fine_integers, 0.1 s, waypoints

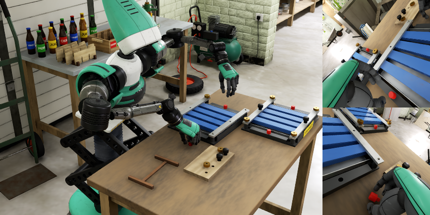R 440 -77 18, -6 20 -98, 95 31 0, 17, tips 15 25 125, 15 69 126, 7 44 74, -10 40 66, -21 39 59. L 472 282 105, 6 -3 -100, -79 61 -7, 34, tips 15 -22 124, 24 -71 125, 6 -71 125, -10 -40 66, -22 -39 60. Base. Camera 995 -1469 940, -40 80 -45, 90 44 0
44043,-7706,1813,-17440,-23944,-1905,1662,1478,2462,12458,1517,6867,12550,660,4382,7415,-973,4014,6602,-2109,3931,5918,47225,28229,10463,-13694,27777,-868,3363,1476,-2238,12415,2387,-7119,12541,601,-7083,12480,-968,-4025,6569,-2157,-3920,5986,0,0,0

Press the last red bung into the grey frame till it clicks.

44011,-7694,1759,-18497,-25396,75,1694,1469,2451,12456,1505,6921,12550,656,4380,7422,-975,4015,6603,-2129,3933,5923,47234,28218,10485,-13712,27830,-741,3374,1491,-2219,12416,2382,-7124,12471,598,-7091,12476,-971,-4038,6573,-2140,-3919,5990,21,24,7
